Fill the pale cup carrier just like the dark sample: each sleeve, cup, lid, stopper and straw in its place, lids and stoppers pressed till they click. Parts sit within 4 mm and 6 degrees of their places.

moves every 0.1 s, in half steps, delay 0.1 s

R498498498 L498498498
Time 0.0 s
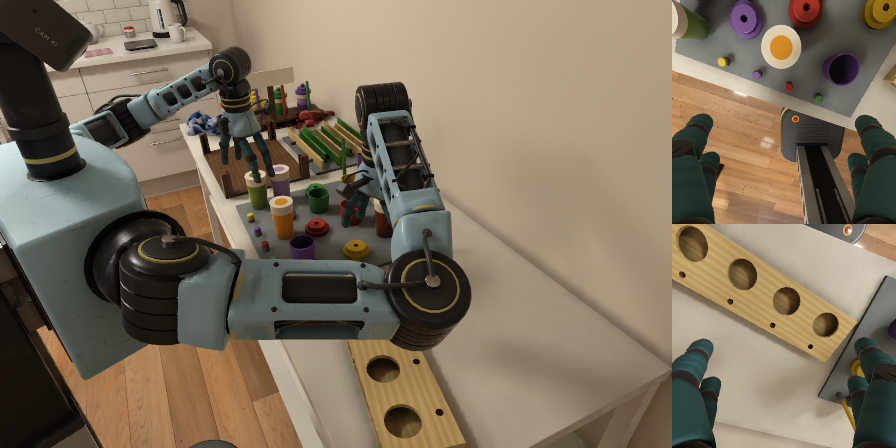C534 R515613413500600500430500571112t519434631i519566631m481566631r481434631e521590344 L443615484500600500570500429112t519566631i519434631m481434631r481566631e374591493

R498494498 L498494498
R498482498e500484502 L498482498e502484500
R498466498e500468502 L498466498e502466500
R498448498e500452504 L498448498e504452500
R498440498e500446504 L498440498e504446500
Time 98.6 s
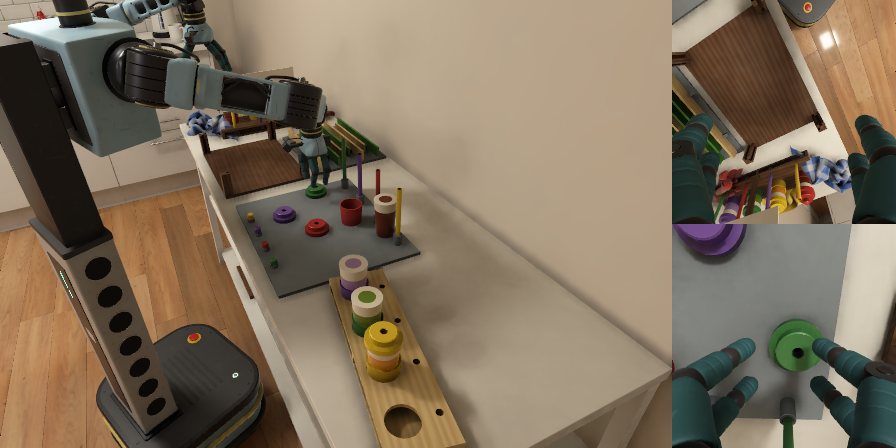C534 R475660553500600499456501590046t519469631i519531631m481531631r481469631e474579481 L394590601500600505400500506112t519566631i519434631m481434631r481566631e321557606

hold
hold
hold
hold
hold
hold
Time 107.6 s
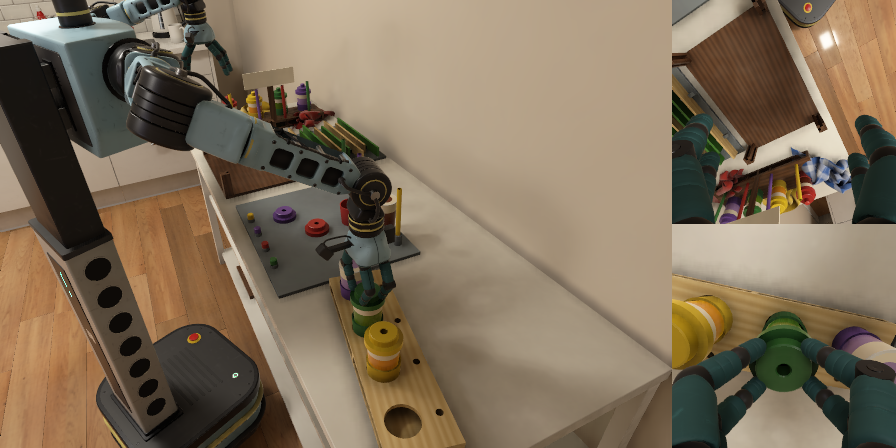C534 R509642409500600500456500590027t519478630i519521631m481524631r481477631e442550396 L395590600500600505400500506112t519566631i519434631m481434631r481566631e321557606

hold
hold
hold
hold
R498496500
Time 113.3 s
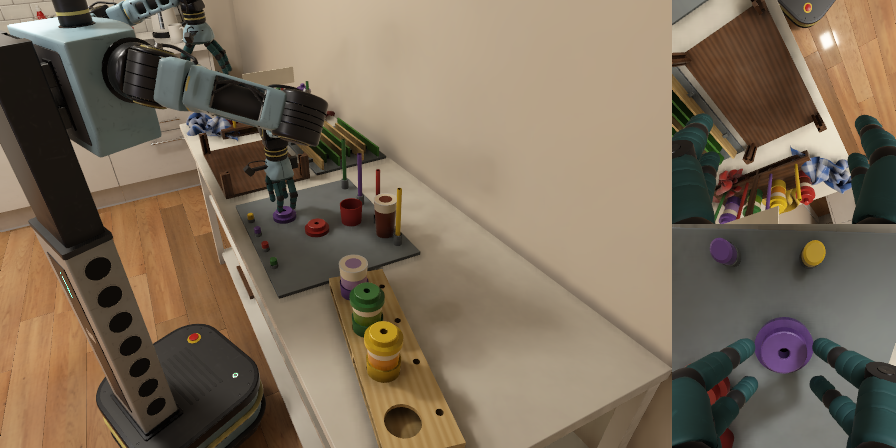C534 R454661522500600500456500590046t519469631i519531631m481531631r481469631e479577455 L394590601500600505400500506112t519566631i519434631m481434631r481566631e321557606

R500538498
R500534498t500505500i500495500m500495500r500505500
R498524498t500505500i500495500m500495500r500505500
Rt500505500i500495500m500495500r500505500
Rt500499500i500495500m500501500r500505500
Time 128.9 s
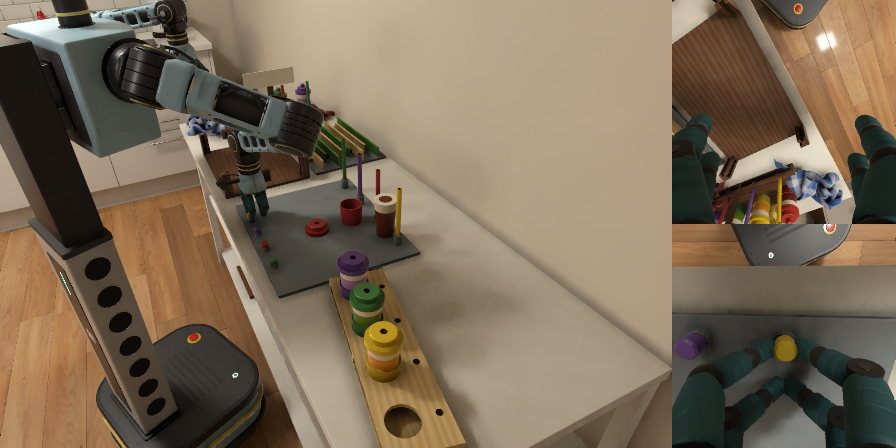C534 R435668520500600500456500590012t518487630i519515631m481505630r481495630e476585461 L380603597500600505400500506112t519566631i519434631m481434631r481566631e304559602

R500476498
R498472498
R498470498e506484501
R500478498
hold
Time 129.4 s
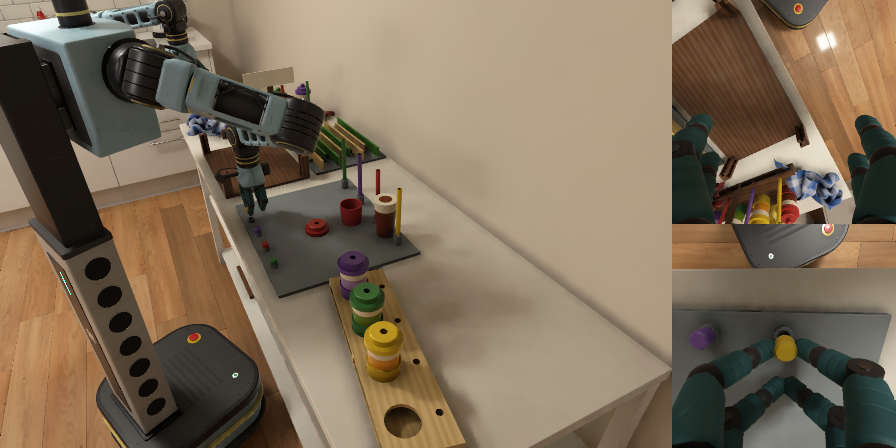C534 R435663520500600500456500590012t518487630i519515631m481505630r481495630e477582461 L380603597500600505400500506112t519566631i519434631m481434631r481566631e304559602

hold
hold
R514492482
R530486463
R554476436
R570470417
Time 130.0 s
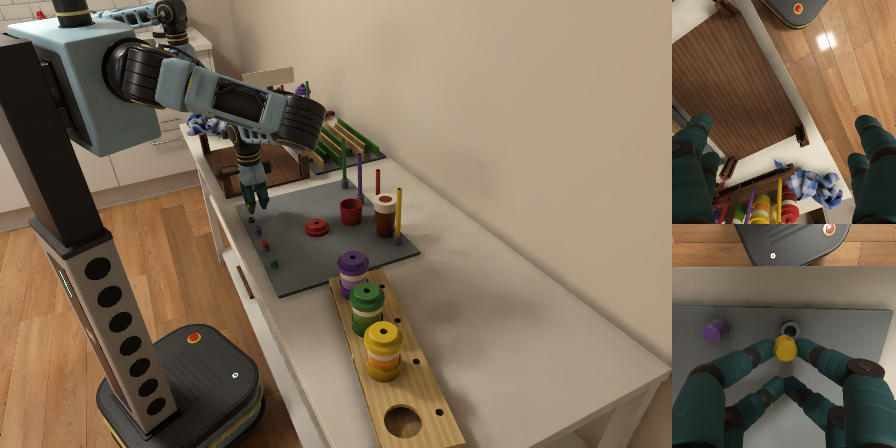C534 R438661516500600500456500590012t518487630i519515631m481505630r481495630e478579454 L380603598500600505400500506112t519566631i519434631m481434631r481566631e304559602

R583466403
R584464397
R584464395
R584464393
R582462393
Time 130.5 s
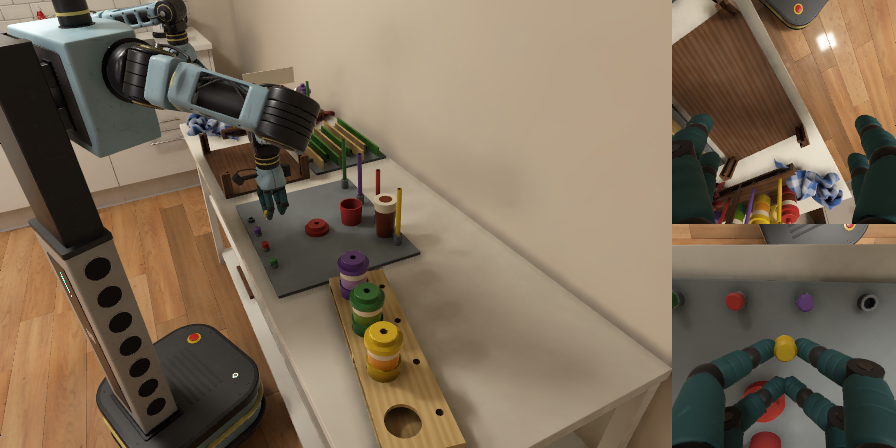C534 R456654496500600501456499590012t518487630i519515631m481505630r481495630e473566426 L380603597500600505400500506112t519566631i519434631m481434631r481566631e304559602

R582462391
R579462390
R577464388e419454416
R577464388
R575464386
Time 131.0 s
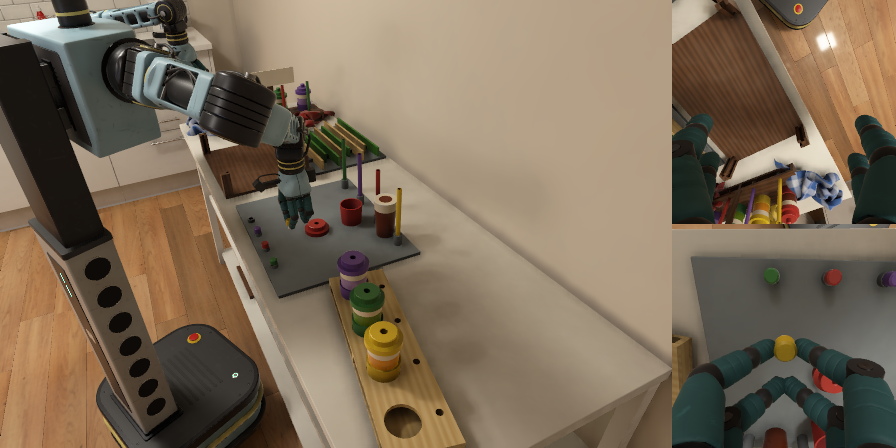C534 R473646473500600501456499590012t518487630i519515631m481505630r481495630e457554405 L380603597500600505400500506112t519566631i519434631m481434631r481566631e304559602

R573462384
R571462384
R571462382t500513495i500477488e441482470
R569466383e451488477
R566470381e462494484
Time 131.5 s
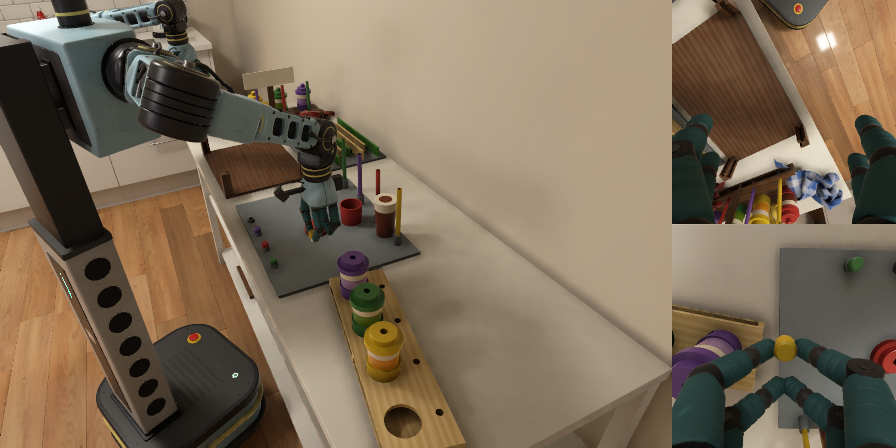C534 R487639451500600501456499590012t518487630i519515631m481505630r481495630e445549398 L380603597500600505400500506112t519566631i519434631m481434631r481566631e304559602

R566476379e473498489
R564482375498500498500
R564486375
R562488373
R560488373
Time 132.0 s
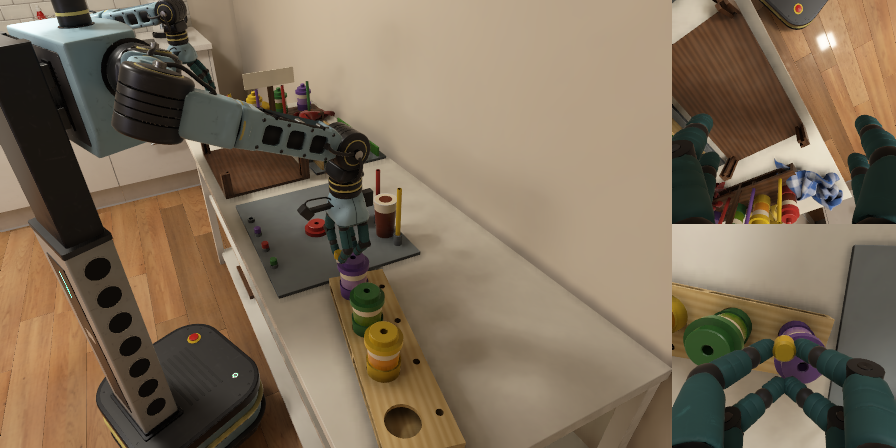C534 R503634423499600501456499590012t518486630i519514630m481505630r481495630e439548395 L380603597500600505400500506112t519566631i519434631m481434631r481566631e304559603

R558490372
R554490372
R550492378
R545494389
R534504414
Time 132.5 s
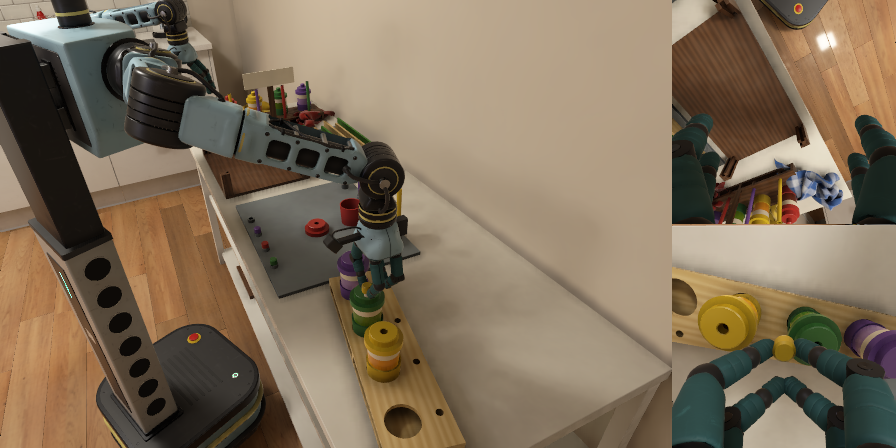C534 R515633396499600501456499590012t518486631i519514630m481505630r481495630e444551397 L380603597500600505400500506112t519566631i519434631m481434631r481566631e304559602

R524510439
R511510467
hold
R500500496
hold
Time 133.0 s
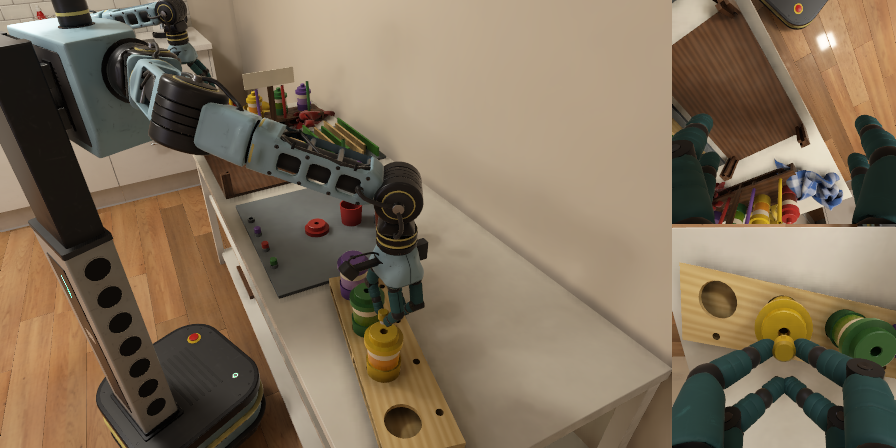C534 R519634386500600500456500590012t518486631i519514630m481505630r481495630e448554399 L380603597500600505400500506112t519566631i519434631m481434631r481566631e304559602

hold
hold
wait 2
R494498503
hold
hold
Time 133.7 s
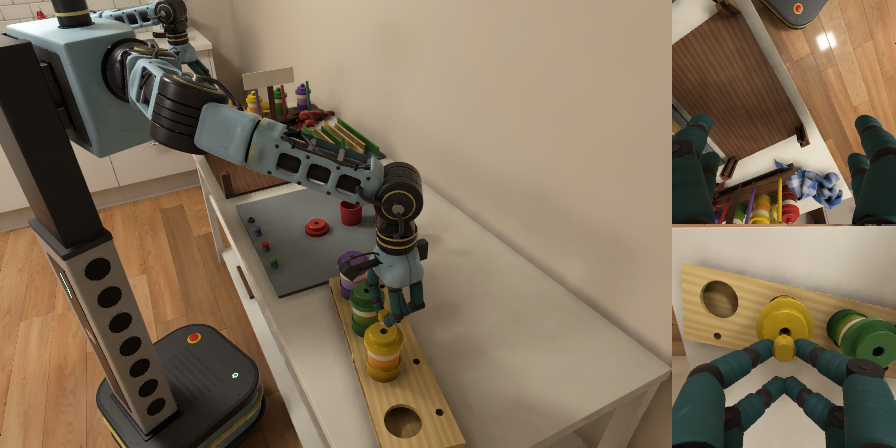C534 R519634386500600500456500590012t518486631i519514630m481505630r481495630e448553399 L380603597500600505400500506112t519566631i519434631m481434631r481566631e304559603

hold
hold
R498508500
R498518500
R498524500
R498522500
